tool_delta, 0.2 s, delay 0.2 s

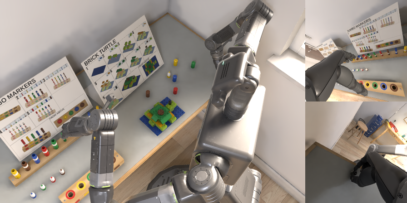R 423 1434 1061, 0 100 0, 61 0 -79, 6, tips 15 32 125, 15 63 125, 7 43 74, -10 40 66, -21 39 60. L -211 1119 556, 0 100 0, 95 0 -32, 96, tips 15 12 123, 21 -106 124, 4 -106 125, -13 -107 122, -28 -104 102. Base. Camera 1455, 3 85 53, 100 -4 0

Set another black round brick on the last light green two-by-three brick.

R500500500500500500494t500507498i501492498m500500500r500500499l500500499 L500500500 B500500500
